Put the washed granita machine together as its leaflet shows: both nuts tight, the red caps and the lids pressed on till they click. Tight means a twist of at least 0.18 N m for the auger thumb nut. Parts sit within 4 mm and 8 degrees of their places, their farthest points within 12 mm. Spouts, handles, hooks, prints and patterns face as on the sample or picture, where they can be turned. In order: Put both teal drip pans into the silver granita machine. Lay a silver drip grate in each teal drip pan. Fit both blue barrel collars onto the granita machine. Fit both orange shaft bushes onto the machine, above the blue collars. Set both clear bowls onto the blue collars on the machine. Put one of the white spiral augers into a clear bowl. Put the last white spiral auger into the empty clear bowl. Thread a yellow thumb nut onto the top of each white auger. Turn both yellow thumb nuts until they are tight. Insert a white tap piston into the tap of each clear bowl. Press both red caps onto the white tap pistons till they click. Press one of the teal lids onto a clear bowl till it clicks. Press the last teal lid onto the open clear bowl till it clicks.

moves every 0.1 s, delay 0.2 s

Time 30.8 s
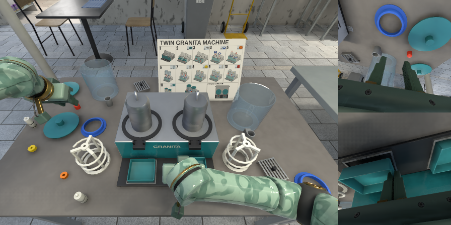C548 R509627302498588547400498499001e581596268 L411597350498587548400500495035e373546262 E500549

R500503501502500500500
R499507502503499500500
R499509502
R500507501
R500506499500500501500
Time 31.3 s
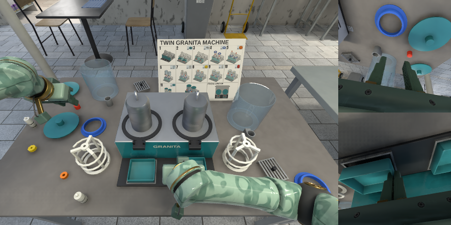C548 R509629302498587549400498499001e582596268 L411597350498587548400500495035e373546262 E500549

R500505499
hold
hold
hold
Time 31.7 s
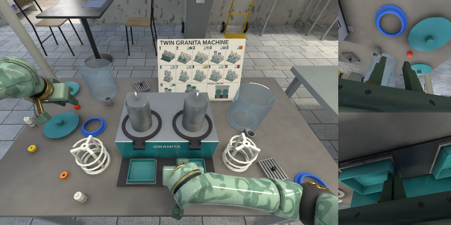C548 R509631303497587549400498499001e582596268 L411597350498587548400500495035e373546262 E500549

R500500500500500500517
hold
hold
hold
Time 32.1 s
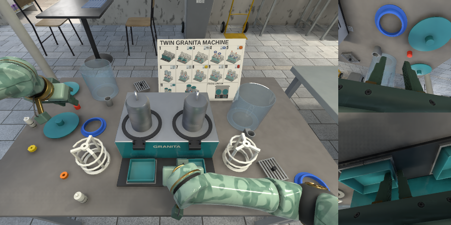C548 R509632303498587549400498499018e582596268 L411597350498587548400500495035e373546262 E500549

R500497499
R501488496
R501477493500500500518e497501499
R505470492e496502499
R512468492499500499500e500503496
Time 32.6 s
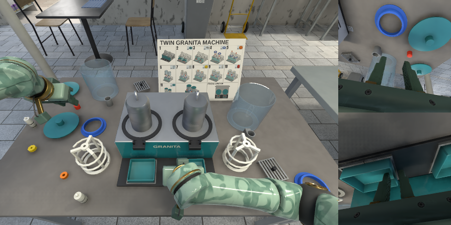C548 R509628302497587549400498499018e582597268 L411597350498587548400500495035e373546262 E500549

R528475495497499499500 L500499500
R543485499496498499500
R552498499495498499500
R553507497494497498500
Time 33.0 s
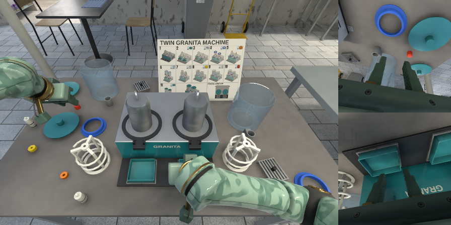C548 R518617299497589546400498497036e590595266 L411597350498587548400500495035e373546263 E500549

R549517492494497498500
R546524486493497499500
R547521485493497499500
R550512488494497499500
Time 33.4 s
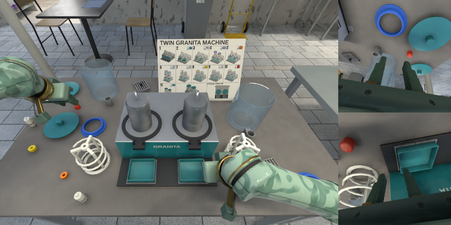C548 R540621297497592538400499493036e613585255 L411597350498587548400500495035e373546262 E500549

R551502492494497499500
R551493497494497499500
R548487502495497499500
R543485506496498500500
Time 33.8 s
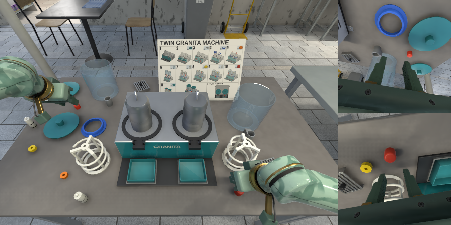C548 R561625293496595530401500489036e631566243 L411597350498587548400500495035e373546263 E500549

R537484508497499500500
R531485509
R524488508
R518491506
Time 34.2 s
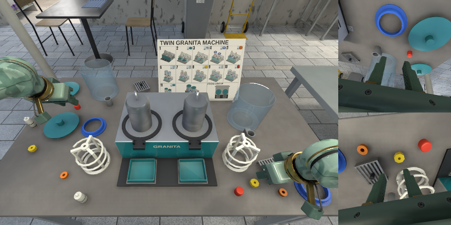C548 R579619296495597525401499486036e638549237 L411597350498587548400500495035e373546263 E500549

R510495503
hold
hold
hold
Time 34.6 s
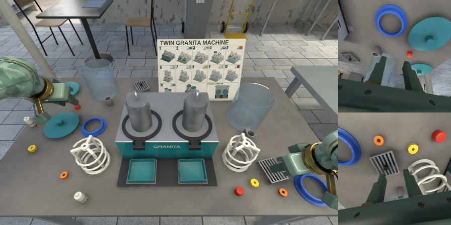C548 R585616298495597525401499486036e639544236 L411597350498587548400500495035e373546263 E500549

hold
hold
R500500499
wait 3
B500502497
B502509486
B505518472
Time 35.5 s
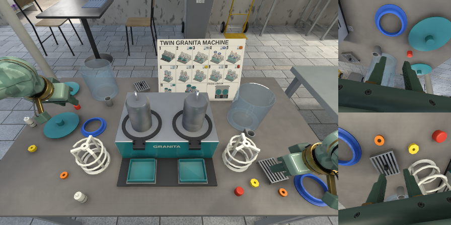C548 R585616298495597525401499486036e639544236 L411597350498587548400500495035e373546263 E500549

B507527458
B509535446
B511541436
B513545429
